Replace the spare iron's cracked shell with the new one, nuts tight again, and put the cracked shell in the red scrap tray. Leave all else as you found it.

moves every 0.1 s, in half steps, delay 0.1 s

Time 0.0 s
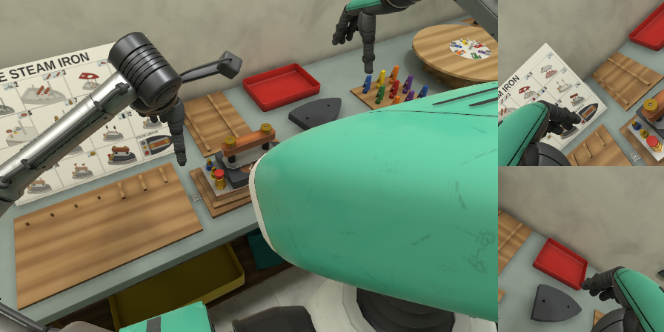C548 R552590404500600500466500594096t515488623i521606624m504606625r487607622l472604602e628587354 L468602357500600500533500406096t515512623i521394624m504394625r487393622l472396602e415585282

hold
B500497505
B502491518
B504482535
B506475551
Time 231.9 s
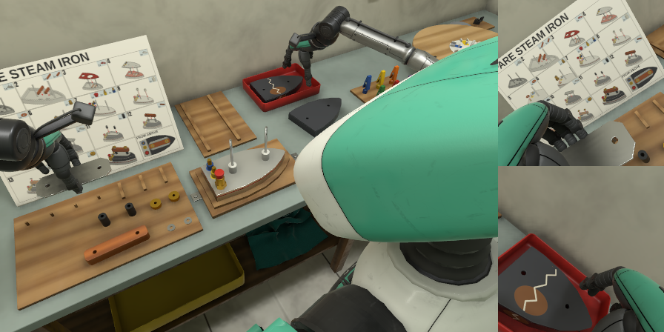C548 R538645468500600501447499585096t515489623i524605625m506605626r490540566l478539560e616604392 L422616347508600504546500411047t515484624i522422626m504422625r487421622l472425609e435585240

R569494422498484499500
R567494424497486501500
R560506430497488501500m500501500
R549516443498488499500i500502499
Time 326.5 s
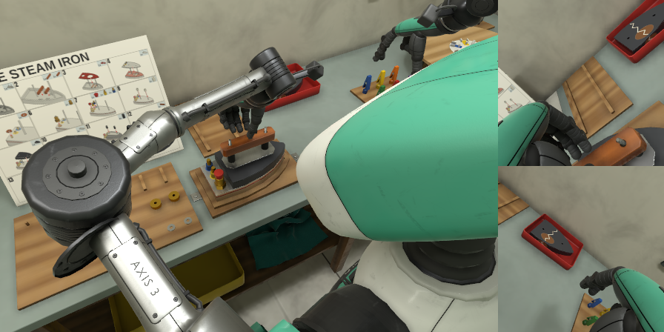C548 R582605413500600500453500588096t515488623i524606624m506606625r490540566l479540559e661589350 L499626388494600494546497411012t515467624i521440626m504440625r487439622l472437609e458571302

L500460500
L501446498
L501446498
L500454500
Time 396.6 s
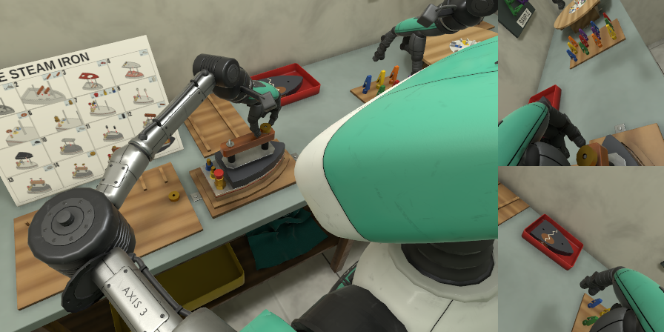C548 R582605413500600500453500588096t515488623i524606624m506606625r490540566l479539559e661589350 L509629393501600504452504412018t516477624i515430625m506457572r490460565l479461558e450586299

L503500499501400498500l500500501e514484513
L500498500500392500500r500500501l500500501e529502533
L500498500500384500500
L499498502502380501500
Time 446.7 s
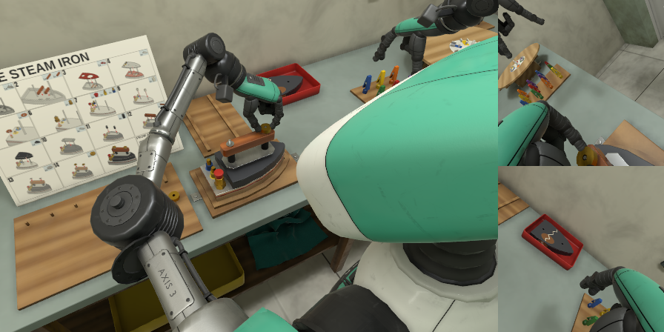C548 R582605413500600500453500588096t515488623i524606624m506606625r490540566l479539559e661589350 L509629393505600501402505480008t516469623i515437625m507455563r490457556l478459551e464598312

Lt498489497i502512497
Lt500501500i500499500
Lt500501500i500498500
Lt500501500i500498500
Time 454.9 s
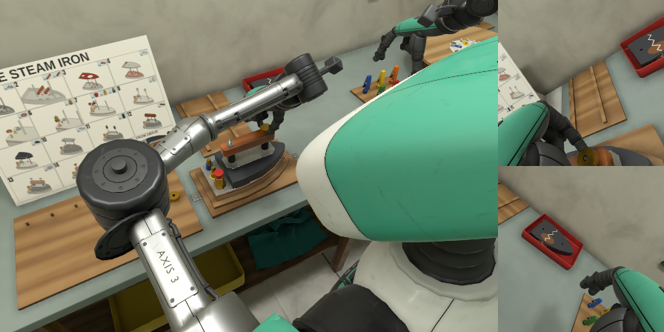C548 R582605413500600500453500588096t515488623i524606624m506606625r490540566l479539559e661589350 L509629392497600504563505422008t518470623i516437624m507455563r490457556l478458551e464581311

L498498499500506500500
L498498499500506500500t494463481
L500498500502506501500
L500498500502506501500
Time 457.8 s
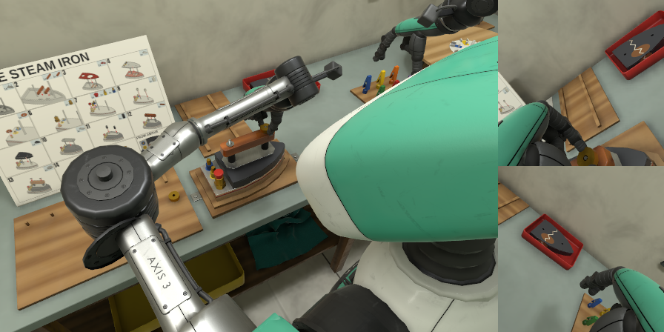C548 R582605413500600500453500588096t515488623i524606624m506606625r490540566l479539559e661589350 L509629392498600504551505414008t519470624i515437624m507455563r490457556l478458551e461581309

hold
L498498499500506500500
hold
L498498499502506501500
L500498500502506501500
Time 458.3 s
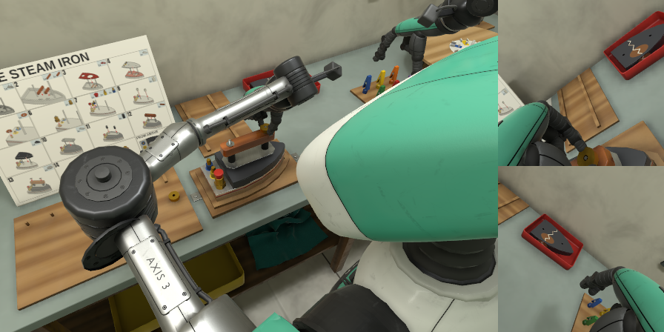C548 R582605413500600500453500588096t515488623i524606624m506606625r490540566l479539559e661589350 L509629392498600504550505414008t519470624i515437624m507455563r490457556l478458551e461581308

L500498500500506500500
hold
L500498500500506500500
hold
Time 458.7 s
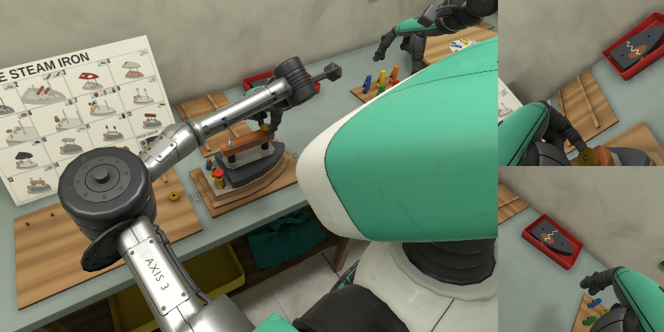C548 R582605413500600500453500588096t515488623i524606624m506606625r490540566l479539559e661589350 L509629392498600504549505413008t519470624i515437624m507455563r490457556l478458551e461581308

L498498499500506500500
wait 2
L500498500500504500500
L500498500500506500500
hold
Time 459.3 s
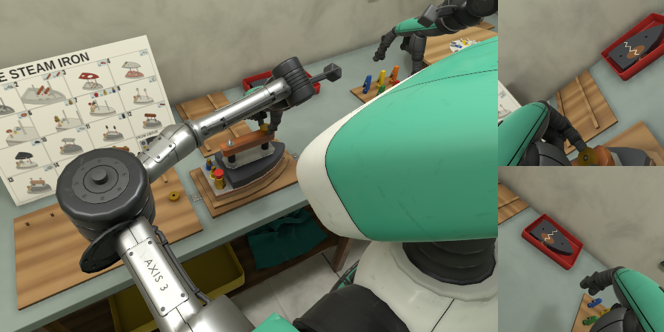C548 R582605413500600500453500588096t515488623i524606624m506606625r490540566l479539559e661589350 L509629392498600504547505412008t520470624i515437624m507455563r490457556l478458551e460581308

L500498500500506500500
L500498500500508500500
hold
L500498500502506501500
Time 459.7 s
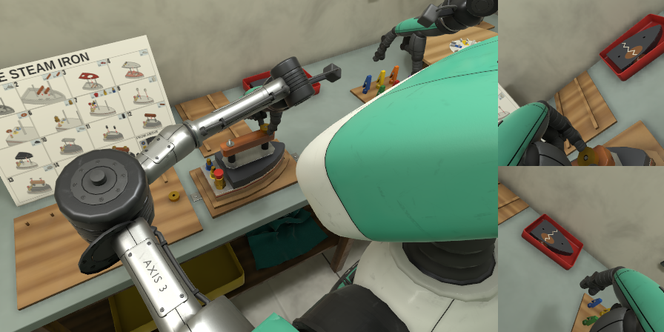C548 R582605413500600500453500588096t515488623i524606624m506606625r490540566l479539559e661589350 L509629392498600504545504411008t520470624i515437624m507455563r490457556l478458551e460582307

L500498500502506501500
L500498500500506500500
L500498500500506500500
L500498500500508500500
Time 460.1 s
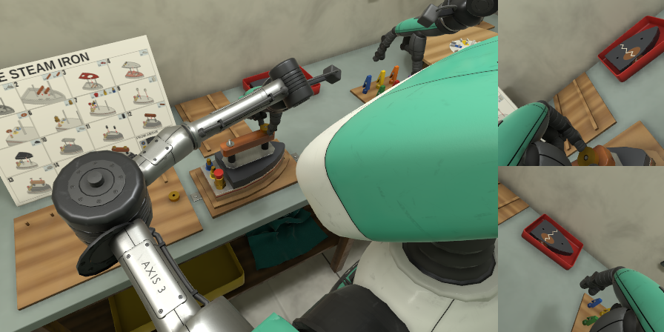C548 R582605413500600500453500588096t515488623i524606624m506606625r490540566l479539559e661589350 L509629392498600504544505410008t521470624i515437624m507455563r490457556l478458551e459582307

hold
Lt490462481i507539478
Lt493464481i505536479
hold
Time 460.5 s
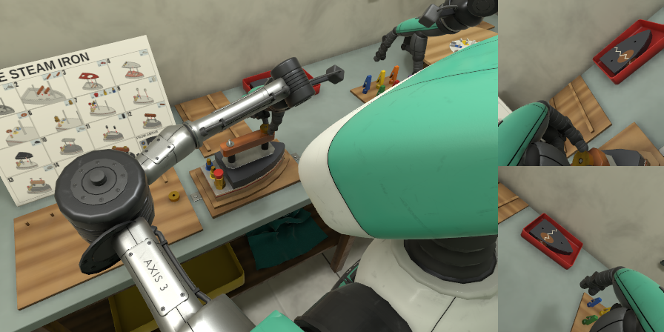C548 R583606414499600500453500588096t515488623i524606624m506606625r490540566l479539559e661589350 L511629393498600505541505409006t513468623i517439624m507455563r490457556l478458551e460582307

hold
Lt497472488i503528487
Lt498490497i501510497
Lt500501500i500499500
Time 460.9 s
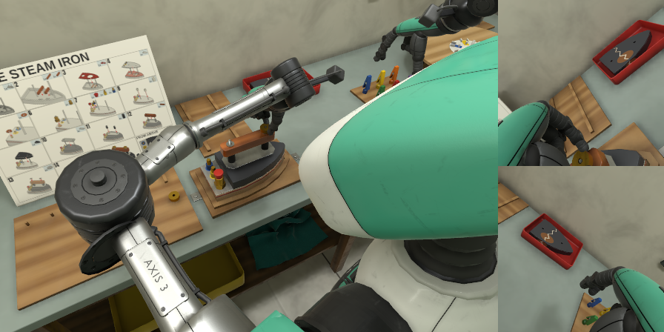C548 R582606414499600500453500588096t515488623i524606624m506606625r490540566l479539559e661589350 L511629393498600505541505409008t515470624i518438625m507455563r490457556l478458551e459582307

Lt499501500i500499500
Lt498501500i500499500
Lt497500499i500499500
Lt499504499i500496500m500500502r500501501l500501501
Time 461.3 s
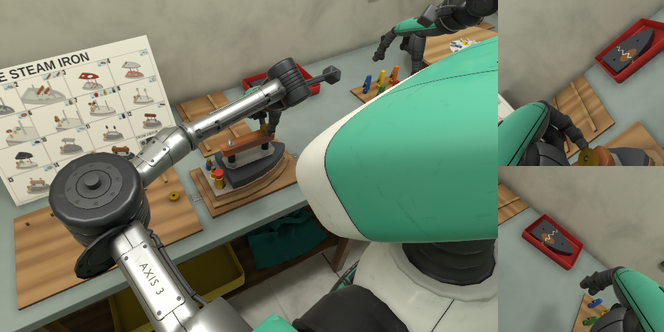C548 R581605413500600500453500588096t515488623i524606624m506606625r490540566l479539559e660589350 L509629392498600505541505409013t514473624i518435625m507455563r490458556l478458551e459582306

Lt500506500i498493500m500501506r500503503
Lt501505501i497493500r500502506l501502505
Lt501502501i498497500m500500506l500501503
Li499500500m500500506l501502506
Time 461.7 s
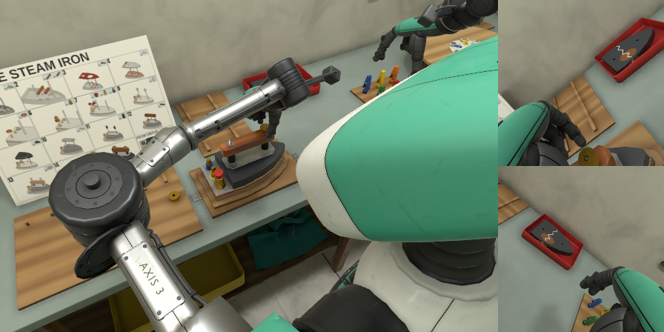C548 R582605413500600500453500588096t515488623i524606624m506606625r490540566l479539559e660589350 L509629392498600505541505409021t514478624i515428625m507456569r490460561l478460554e459582307

Lr500500502
Lt501500500r500500502l501501504
Lr500500502
Lr500500502
L501500498500492500500r500500502
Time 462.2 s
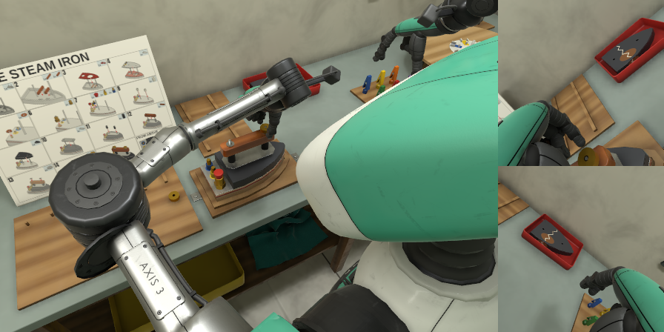C548 R582605413500600500453500588096t515488623i524606624m506606625r490540566l479539559e661589350 L509629392498600505541505409020t515478624i515429625m507456574r490460564l479461559e459582307

L503500499500452500500e537488528
L504500499500414500500t500498500i500502500
L506498500500430500500t500492500i500507500
L504500499499468502500t500489500i500511500
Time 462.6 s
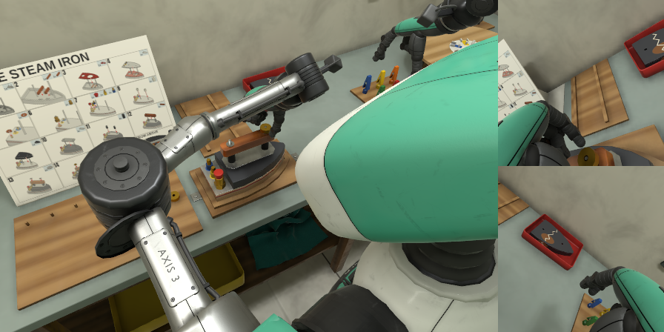C548 R582606413500600500453500588096t515488623i524606624m506606625r490540566l479539559e661589350 L510629392497600504574505433017t515475624i515431625m507456574r490460566l479461559e468580313

L498498499t500495500i500506500
Lt501495498i501506498r500500499
Lt502483494i503516494m500500497r500500497l500500498
Lt502472489i504525489
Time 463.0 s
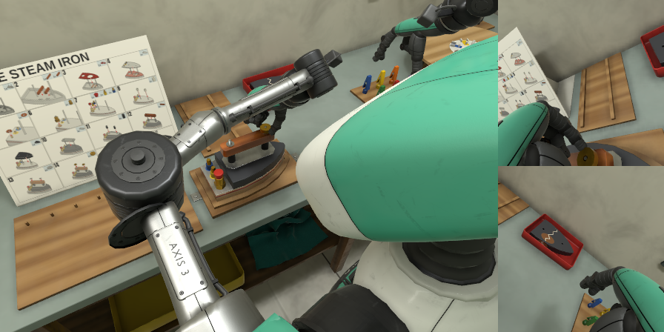C548 R582606413500600500453500588096t515488623i524606624m506606625r490540566l479539559e661589350 L509629392496600503576505435009t516470624i516436625m507456572r490460564l479461558e469580314

Lt502472489i504525489m500500497r500500497l501500497
Lt502471489i505527489m500500497r500500497
Lm500500497l501499497
Lm500500497r500500497
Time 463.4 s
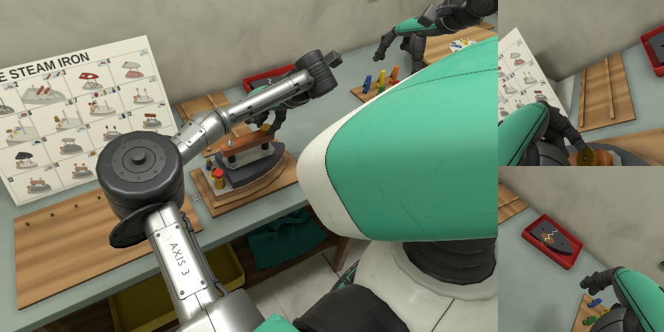C548 R582605413500600500453500588096t515488623i524606624m506606625r490540566l479539559e661589350 L509629392496600503576505435008t516469624i516437625m507456569r490460561l479461556e469580314

Li504527488m500500497l500500498
Lm500500497r500499497l500500498
hold
L500498500500506500500m500500497l500499498
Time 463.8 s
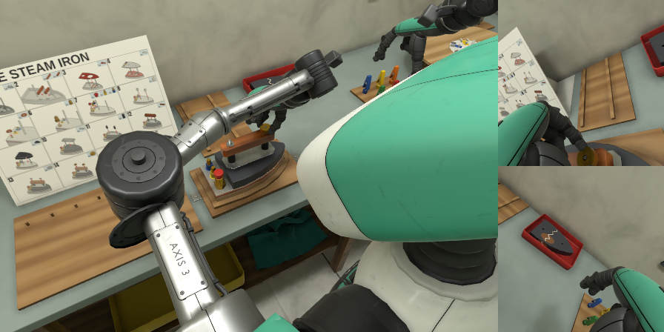C548 R582605413500600500453500588096t515488623i524606624m506606625r490540566l479539559e661589350 L509629392496600503576505435008t516469624i516436625m507456565r490459558l479460553e469580314

L498498499500516500500
L498498499500524500500m500499498r499499499l500499499
L498498499500526500500
L500498500501526498500e478496484
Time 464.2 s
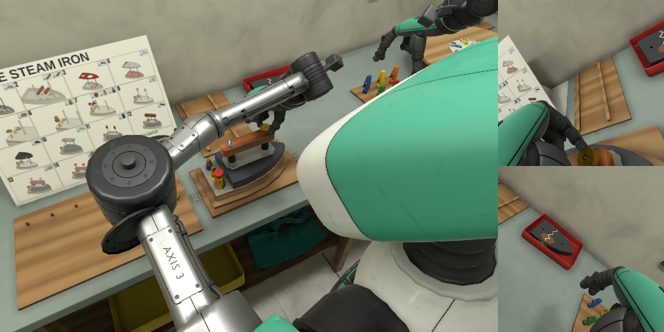C548 R582605413500600500453500588096t515488623i524606624m506606625r490540566l479539559e661589350 L509629392496600503567505426008t518469624i516437625m507455563r490459557l478459552e466581312

L500498500501526498500t499472488r500499499l500499499
L500498500500522500500
hold
hold
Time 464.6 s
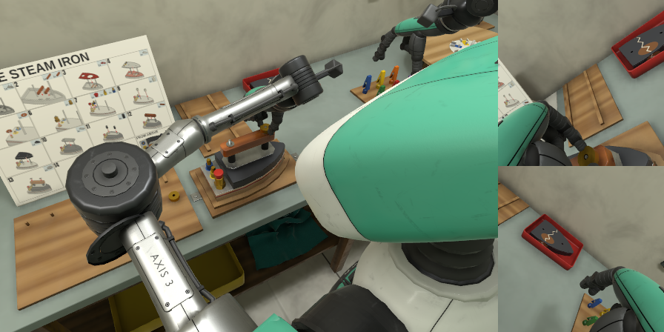C548 R582605413500600500453500588096t515488623i524606624m506606625r490540566l479539559e660590350 L509629392497600504556505417008t521469624i515436625m507455563r490458556l478458551e463580309

L501498503t495473489i505528488r500499500
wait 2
Lt497485495i503515495
Lt501500500i500501500r500501500
Lt500501500i500499500
Lt500501500i500498500
Lt499501500i500498500
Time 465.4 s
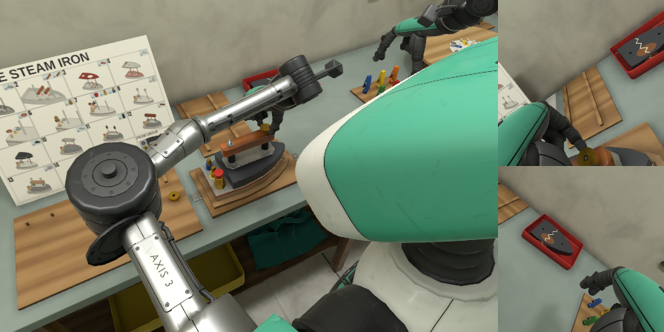C548 R582605413500600500453500588096t515488623i524606624m506606625r490540566l479539559e660590350 L509629392497600504555505417012t521472624i515434625m507455563r490458556l478458551e463580310

Lt500502500i500498500
Lt498506500i500495500m500501504r500501503l500501503
Lt496505500m500502507r500501504
Li500497500m499501509r500501508l501502506
Lt497501500l500501504
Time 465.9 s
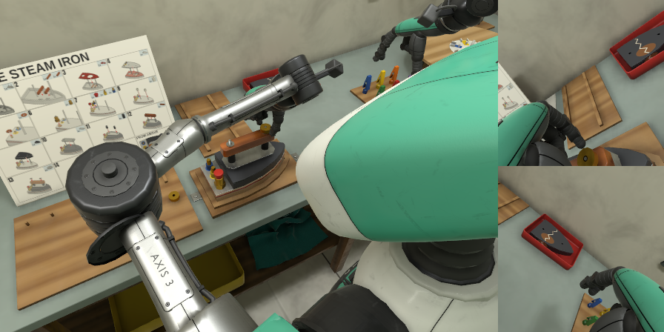C548 R582605413500600500453500588096t515488623i524606624m506606625r490540566l479539559e661590350 L509629392497600504555505417019t517477624i515429625m507457569r490459560l478460554e463580310

Lm500499504l500500503
Lt499500500m500500502r500500502l500500502
Lt499500500m500500502r500500502
hold
Ll501500501
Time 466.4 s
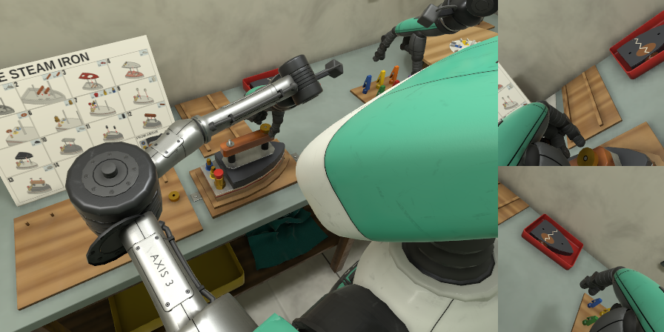C548 R582605413500600500453500588096t515488623i524606624m506606625r490540566l479539559e660590350 L509629392497600504555505417019t515477624i515429625m506457574r490459566l478460558e463580310

L501488498
L501466498
L482452492500502500500l500501501
L452456479
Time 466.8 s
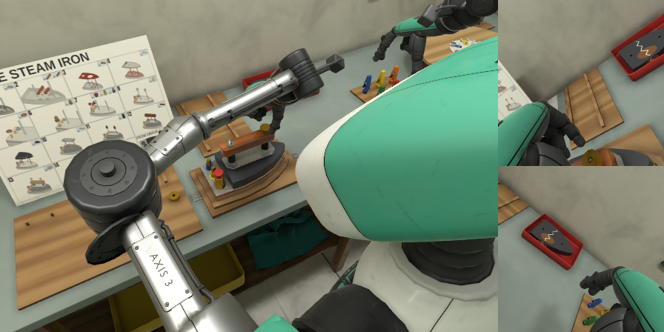C548 R582606413500600500453500588096t515488623i524606624m506606625r490540566l479539559e660590350 L508623392497600504555505417019t515477624i515429625m506457574r490459566l479461559e462579308

L423472465500504500500e445490445
L407488457500504500500e435500431
L401496455500504500500e434506422
L402502453500504500500e441510420
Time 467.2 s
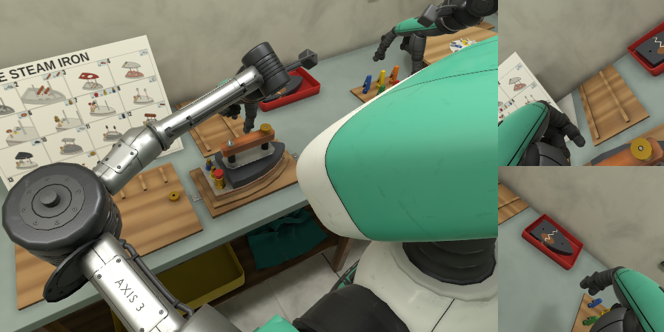C548 R582605413500600500453500588096t515488623i524606624m506606625r490540566l479539559e661589350 L490619384497600504553505415019t515477624i515429625m506457574r490459566l479461560e449578295

L405514457500506500500
L411530459
L418554461500504500500
L427570466500504500500
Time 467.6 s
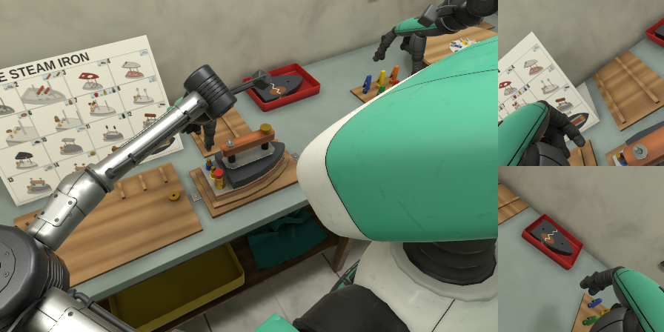C548 R582605413500600500453500588096t515488623i524606624m506606625r490540566l479539559e661589350 L472626375498600505550505414019t515477624i515429625m506457574r490459566l479461560e439584279

L434580471499506502500e477536443
L438584472e482532447
L445580475500504500500
L455576478
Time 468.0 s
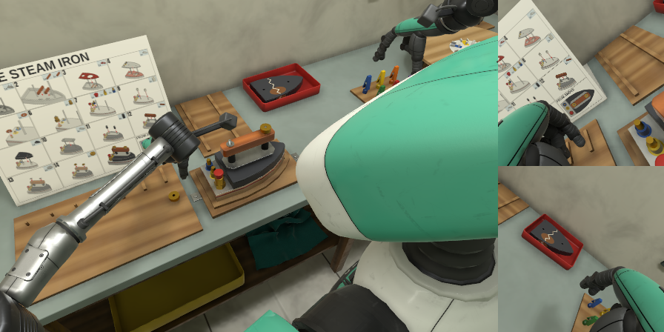C548 R582605413500600500453500588096t515488623i524606624m506606625r490540566l479539559e661589350 L459642370497600505547505412019t515477624i515429625m506457574r490459566l479461560e435591268

L469568485500502500500
L486558493
L496540499
L500518500
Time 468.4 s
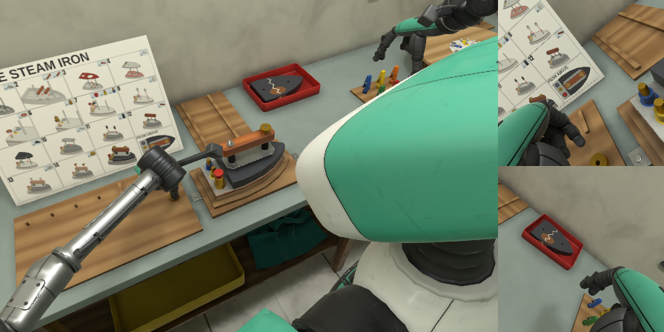C548 R582605413500600500453500588096t515488623i524606624m506606625r490540566l479539559e661589350 L455654368498600504546505411019t515477624i515429625m506457574r490459566l479461560e435597265

hold
hold
L500512500
L502524501
L502528501e501504504
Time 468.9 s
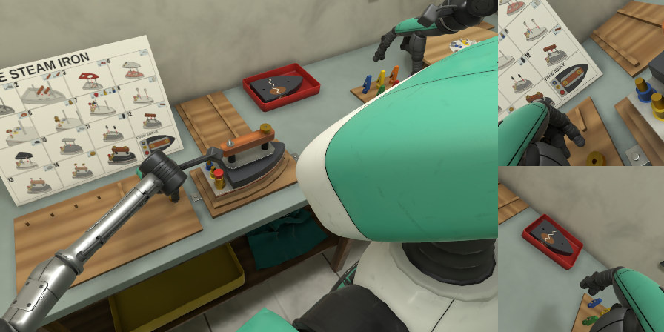C548 R582605413500600500453500588096t515488623i524606624m506606625r490540566l479539559e661589350 L455657368497600505546505411019t515477624i515429625m506457574r490459566l479461560e435598265

L500520500
hold
L500502500
Lt500498500i500502500
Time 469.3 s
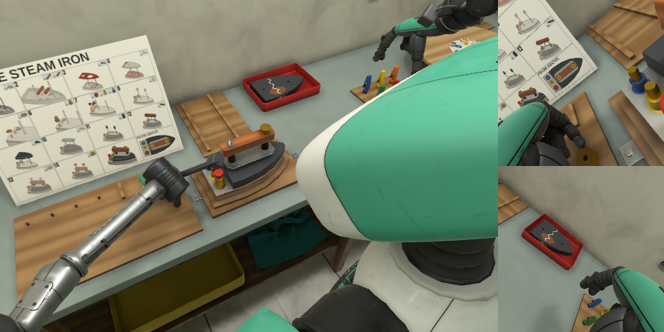C548 R582605413500600500453500588096t515488623i524606624m506606625r490540566l479539559e661589350 L455660368497600505546505411019t515477624i515429625m506457574r490459566l479461560e435598266

Lt500492500i500508500
Lt500494500i500507500
Lt500493499i500505499m500500499r500500499l500499499
Lt501488497i502510497m500500497r500500497l501499498
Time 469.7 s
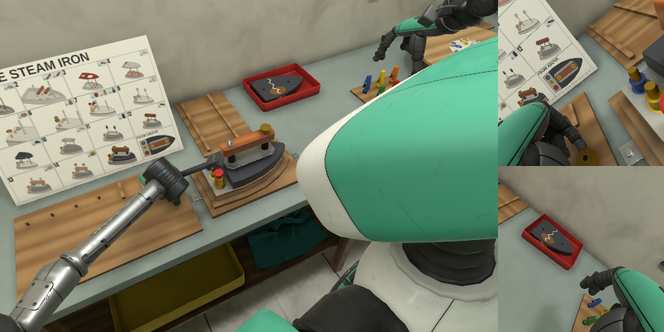C548 R582605413500600500453500588096t515488623i524606624m506606625r490540566l479539559e661589350 L455660368498600505546505411011t515472624i515435625m506457574r490459566l479461559e435598266

Lt501482495i502516495l501500497
Lm500500497r500500497l501500497
Lm500500497r500500497
Lm500500497r500500497l500500498
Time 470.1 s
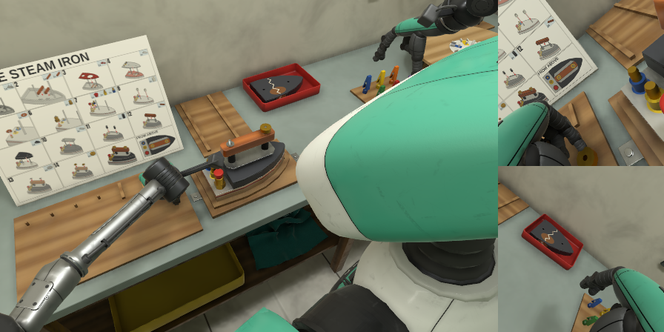C548 R582605413500600500453500588096t515488623i524606624m506606625r490540566l479539559e661589350 L455660368497600505546505411008t515470624i515436625m506457569r490459562l479461556e435598266

Lm500500497r500500497l500500498
Lm500500497r500500497l500500498
L500496500
L500480500m500500497r500499497l500499498
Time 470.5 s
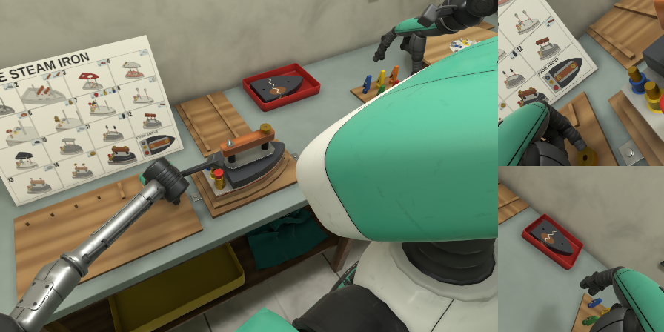C548 R582605413500600500453500588096t515488623i524606624m506606625r490540566l479539559e661589350 L455660368497600505546505411008t515470624i515436625m506457566r490460559l479461554e435598266

L500460500
L502444501500498500500
L508438501500496500500m500499498r499499499l500499499
L519432507500488500500
